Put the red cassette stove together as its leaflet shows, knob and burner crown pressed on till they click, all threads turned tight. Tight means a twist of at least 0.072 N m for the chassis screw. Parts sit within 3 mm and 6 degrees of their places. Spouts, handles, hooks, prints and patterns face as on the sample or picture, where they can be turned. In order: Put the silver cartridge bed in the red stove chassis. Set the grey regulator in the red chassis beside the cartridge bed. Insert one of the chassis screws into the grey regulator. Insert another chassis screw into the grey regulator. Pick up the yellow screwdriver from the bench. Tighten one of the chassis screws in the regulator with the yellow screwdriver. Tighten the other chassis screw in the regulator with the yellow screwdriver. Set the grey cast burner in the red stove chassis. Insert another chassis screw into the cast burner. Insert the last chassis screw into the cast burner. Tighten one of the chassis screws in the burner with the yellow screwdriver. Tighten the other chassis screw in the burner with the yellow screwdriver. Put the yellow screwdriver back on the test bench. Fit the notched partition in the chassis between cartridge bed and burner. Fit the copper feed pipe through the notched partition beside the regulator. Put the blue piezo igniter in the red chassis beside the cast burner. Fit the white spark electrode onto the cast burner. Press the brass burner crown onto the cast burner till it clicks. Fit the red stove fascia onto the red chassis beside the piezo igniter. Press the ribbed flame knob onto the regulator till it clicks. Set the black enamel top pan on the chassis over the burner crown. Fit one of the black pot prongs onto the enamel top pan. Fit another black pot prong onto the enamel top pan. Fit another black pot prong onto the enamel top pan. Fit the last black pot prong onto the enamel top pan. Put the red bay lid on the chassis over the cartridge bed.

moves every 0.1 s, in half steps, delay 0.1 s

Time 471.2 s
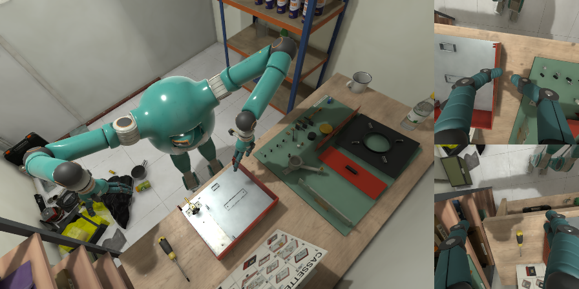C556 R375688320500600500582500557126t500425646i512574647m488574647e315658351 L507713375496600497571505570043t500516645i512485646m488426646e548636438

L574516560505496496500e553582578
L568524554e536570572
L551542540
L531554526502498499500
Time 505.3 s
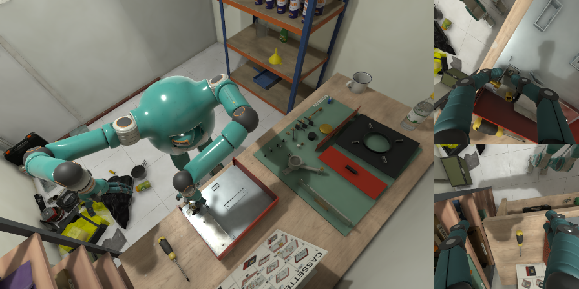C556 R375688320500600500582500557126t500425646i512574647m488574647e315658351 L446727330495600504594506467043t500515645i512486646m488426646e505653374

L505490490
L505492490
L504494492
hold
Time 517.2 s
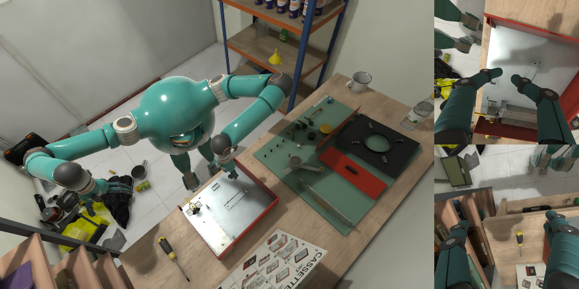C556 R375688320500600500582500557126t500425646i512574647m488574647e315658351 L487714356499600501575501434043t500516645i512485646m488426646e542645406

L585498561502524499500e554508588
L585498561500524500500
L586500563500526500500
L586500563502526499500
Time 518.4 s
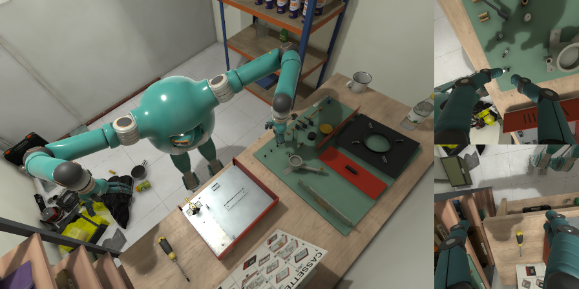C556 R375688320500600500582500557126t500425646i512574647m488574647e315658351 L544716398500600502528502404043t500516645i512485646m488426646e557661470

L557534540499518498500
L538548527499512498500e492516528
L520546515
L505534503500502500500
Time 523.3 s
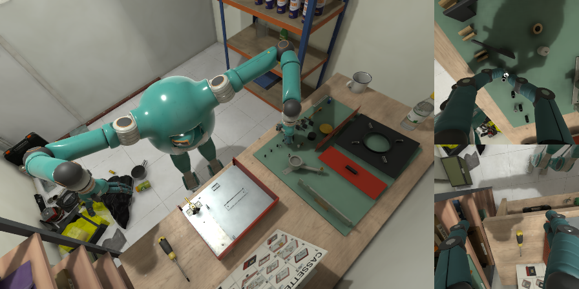C556 R375688320500600500582500557126t500425646i512574647m488574647e315658351 L553735404500600501518501402037t500510645i512488646m488426646e555663477

hold
Lt500499500
Lt500498500
hold
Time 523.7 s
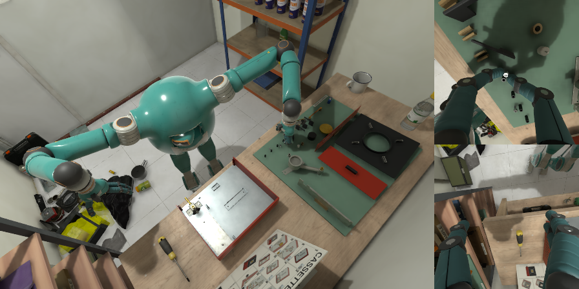C556 R375688320500600500582500557126t500425646i512574647m488574647e315658351 L553735404500600501518501402035t500509645i512488646m488426646e555663477

hold
Lt500499500
hold
L500496500t500501500
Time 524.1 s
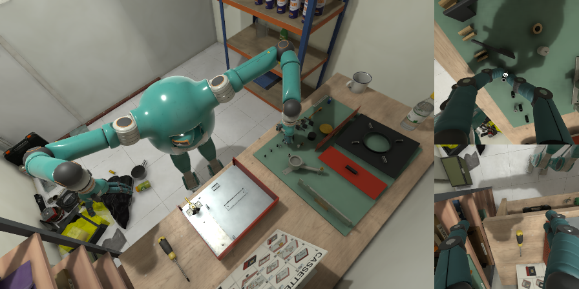C556 R375688320500600500582500557126t500425646i512574647m488574647e315658351 L553735404500600501518501402035t500508645i512488646m488426646e555663477

L500488500
L500480500t500502500
L500474500
L500472500t500500501
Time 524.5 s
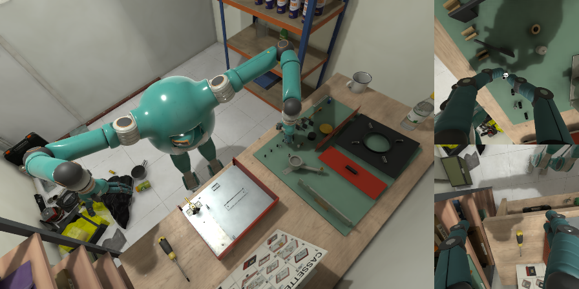C556 R375688320500600500582500557126t500425646i512574647m488574647e315658351 L553732404501600501518501402036t500510646i512488646m488426646e555663477

L500474500t500499500i500501500
hold
L500496500i500501500
hold
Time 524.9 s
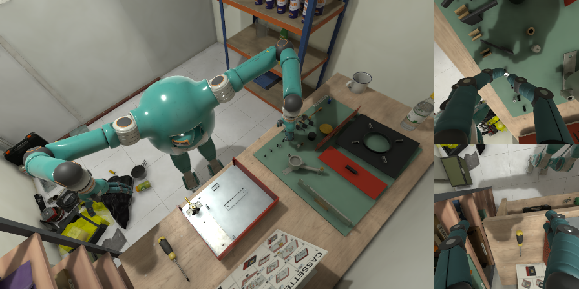C556 R375688320500600500582500557126t500425646i512574647m488574647e315658351 L553728404501600501518501402036t500510646i512488646m488426646e555663478

Lt500499499
Lt500498499
hold
L499500498
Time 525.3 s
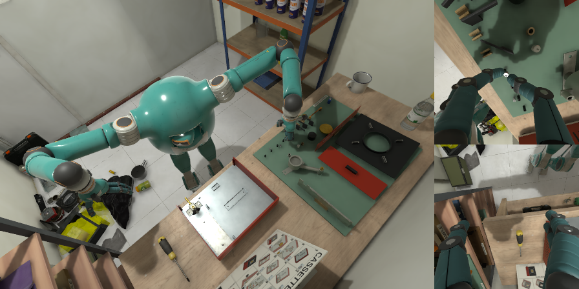C556 R375688320500600500582500557126t500425646i512574647m488574647e315658351 L553728404500600501518501402035t500509645i512488646m488426646e555663478

L492494494500498500500
L480488485500496500500t500499500
L464480472500494500500
L445472461502492499500
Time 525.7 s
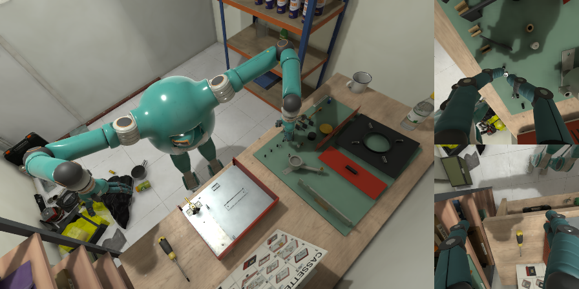C556 R375688320500600500582500557126t500425646i512574647m488574647e315658351 L550726402500600501520501402035t500509645i512488646m488426646e556662474

L431466451502490499500t500499500
L423464443500490500500
L418466441500488500500e508470413
L417468439500488500500e499462408
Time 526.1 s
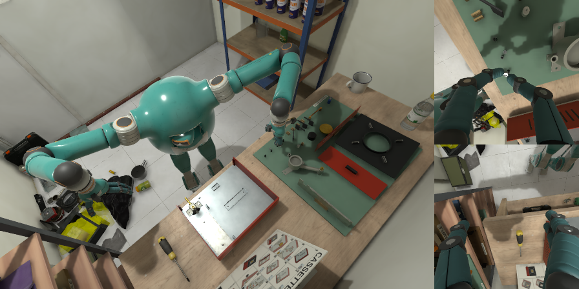C556 R375688320500600500582500557126t500425646i512574647m488574647e315658351 L534718390501600502527502404035t500509646i512488646m488426646e559657457

L419470438498488501500e493464408
L418472441498488501500
L418476441501486502500
L417480439501486502500
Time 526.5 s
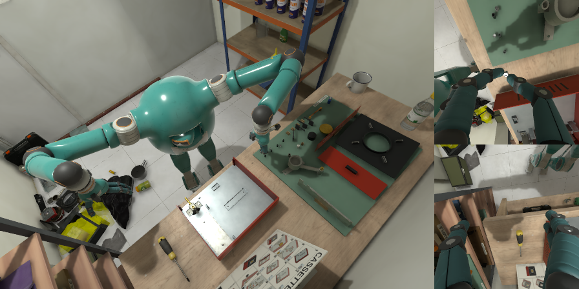C556 R375688320500600500582500557126t500425646i512574647m488574647e315657351 L518712379501600502535501406035t500509646i512488647m488426646e557651441

L417482439498488501500e463472405
L417484439498488501500e457470413
L417486439498488501500e449472414
L419490440500488500500
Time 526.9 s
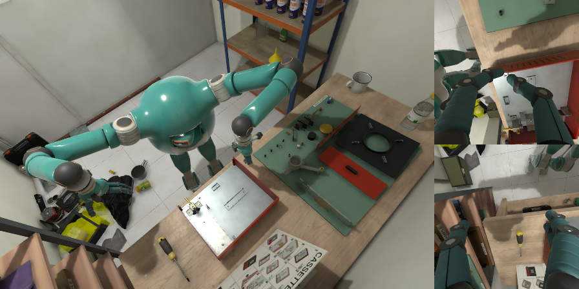C556 R375688320500600500582500557126t500425646i512574647m488574647e315658351 L498708364500600502545501411035t500509646i512488647m488426646e546643415

L419494440500488500500
L417496439498488501500
L415498439498488501500
L418500441498488501500
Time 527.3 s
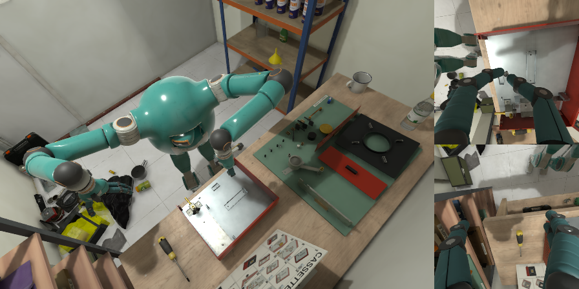C556 R375688320500600500582500557126t500425646i512574647m488574647e315658351 L479707350500600502553501415035t500509646i512488647m488426646e532641397

L417504439498488501500e423496437
L417508439498488501500e418500441
L418510441500488500500e414508444
L419514440500488500500
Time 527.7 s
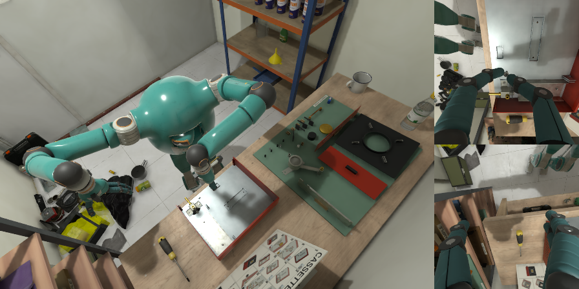C556 R375688320500600500582500557126t500425646i512574647m488574647e315658351 L461708337500600502561501421035t500509646i512488647m488426646e514642384

L419514438498488501500
L420522442498488501500
L431536451498490501500
L448552462498492501500
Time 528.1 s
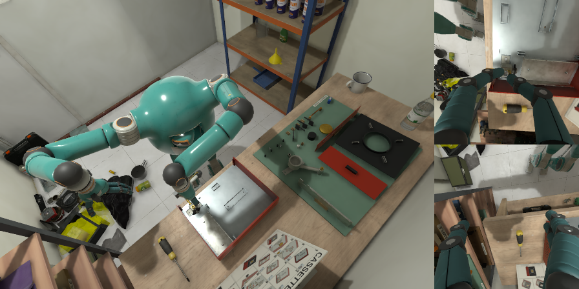C556 R375688320500600500582500557126t500425646i512574647m488574647e315658351 L443712324500600502568502427035t500509646i512488647m488426646e494648374

L469568476
L486574488498498501500
L497558497
L500538500
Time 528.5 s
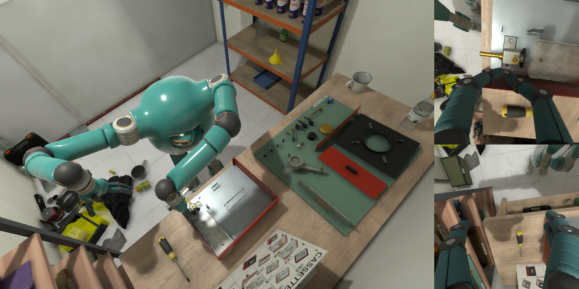C556 R375688320500600500582500557126t500425646i512574647m488574647e315658351 L437726319500600502570501429035t500509646i512488647m488426646e490657370

L500516500
hold
hold
hold
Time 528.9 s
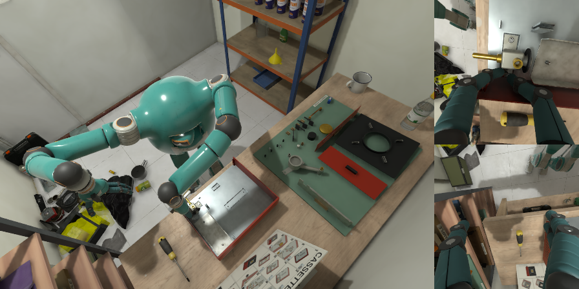C556 R375688320500600500582500557126t500425646i512574647m488574647e315658351 L437730319500600501570501429035t500509646i512488647m488426646e490658370

L500500500
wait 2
L501502502
L503506501
L503508501
L503508501
L502508499
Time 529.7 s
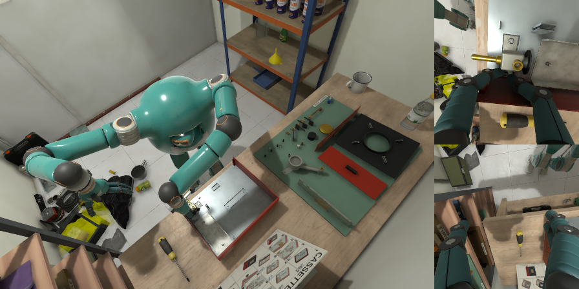C556 R375688320500600500582500557126t500425646i512574647m488574647e315658351 L437731320500600501570501429035t500509646i512488647m488426646e490658370

L500506500
L500504500
L500502500
hold
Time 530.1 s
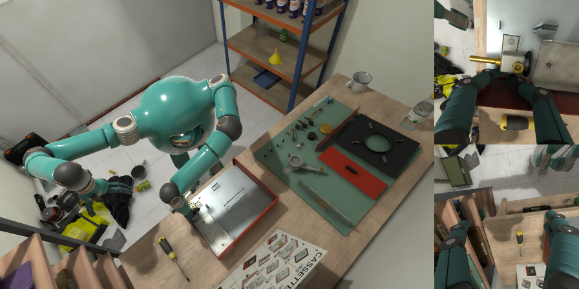C556 R375688320500600500582500557126t500425646i512574647m488574647e315658351 L437732320500600501570501429035t500509646i512488647m488426646e491658370

hold
hold
hold
hold
hold
L499502498
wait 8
L500502500
hold
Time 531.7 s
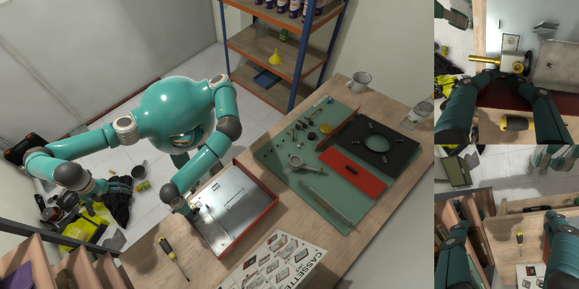C556 R375688320500600500582500557126t500425646i512574647m488574647e315658351 L437732319500600501570501429035t500509646i512488647m488426646e490659370

L500504500
hold
hold
hold
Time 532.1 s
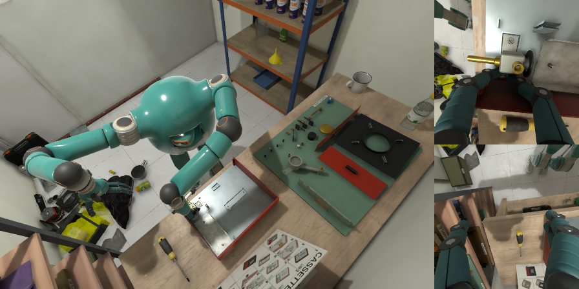C556 R375688320500600500582500557126t500425646i512574647m488574647e315658351 L437733319500600501570501429035t500509646i512488647m488426646e490659369

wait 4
Lt500501500i500499500
hold
Li500499500
Lt500502500i500499500
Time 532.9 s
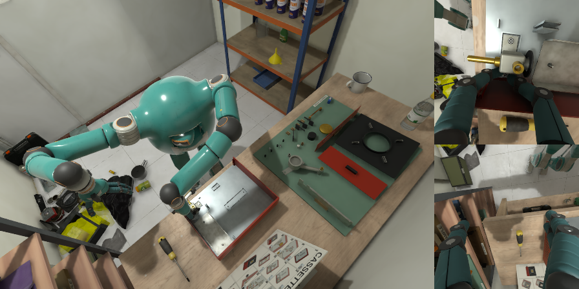C556 R375688320500600500582500557126t500425646i512574647m488574647e315658351 L437733319500600501570501429036t500509646i512487647m488426646e490659369

hold
hold
Lt500502500
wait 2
Lt500502500
hold
Lt500502500
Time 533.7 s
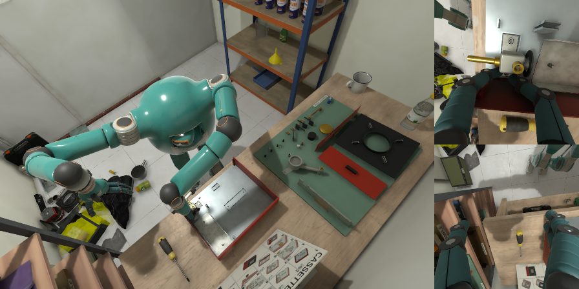C556 R375688320500600500582500557126t500425646i512574647m488574647e315658351 L437733319500600501570501429040t500514646i512486647m488426646e490659369

L500498500t500502500i500499500
L500488500t500502500
L500474500
L500444500
L498420501
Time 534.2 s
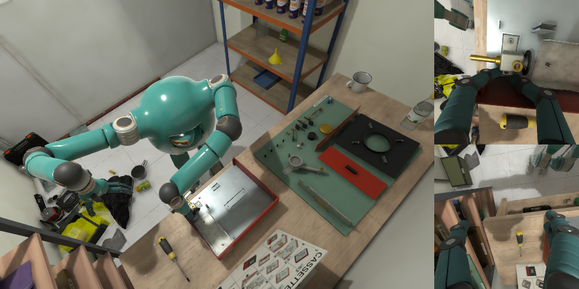C556 R375688320500600500582500557126t500425646i512574647m488574647e315658351 L437729319500600501570501429043t500516646i512485647m488426646e490656370

L498416501
L500430500
L500460500
hold
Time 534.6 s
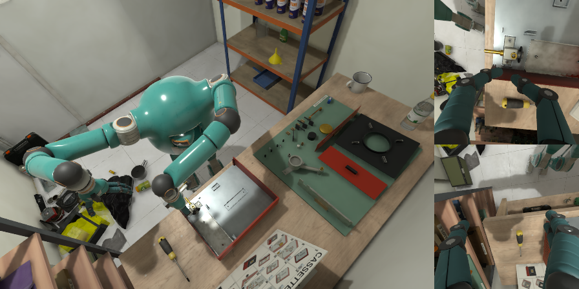C556 R375688320500600500582500557126t500425646i512574647m488574647e315658351 L437712320499600501570501429043t500516646i512485647m488426646e489650373

L499500498
hold
hold
B501500499
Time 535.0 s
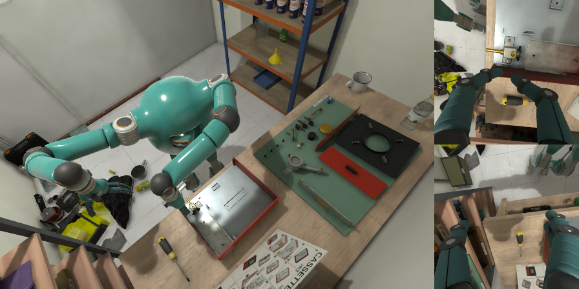C556 R375688320500600500582500557126t500425646i512574647m488574647e315658351 L437712319500600501570501429043t500516646i512485647m488426646e489650373

B505501491
B512502475
B520503458
B528503446
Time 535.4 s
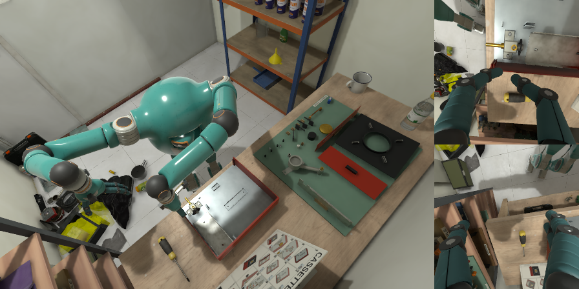C556 R370688320500600499586500552126t500425646i512574647m488574647e312658355 L431712315500600501565501424043t500516646i512485647m488426646e487650364

L501502497 B532503438
B533503434
B532503436
B528503443
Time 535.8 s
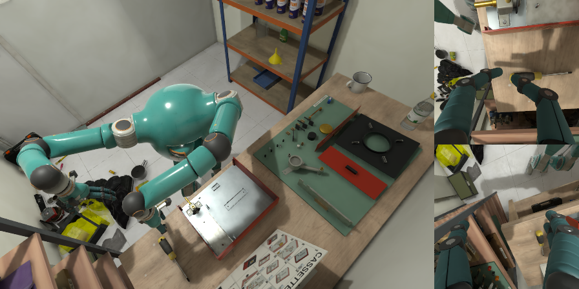C556 R355688319500600500594500534126t500425646i512574647m488574647e304658365 L414712302500600501549501413043t500516646i512485647m488426646e478650340

B522503455
B514502471
B505501489
hold
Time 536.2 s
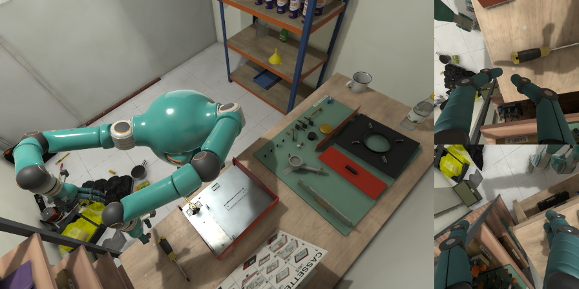C556 R347688320500600500597500525126t500425646i512574647m488574647e301658371 L405712297500600502541501409043t500516646i512485647m488426646e472650329

hold
hold
hold
hold
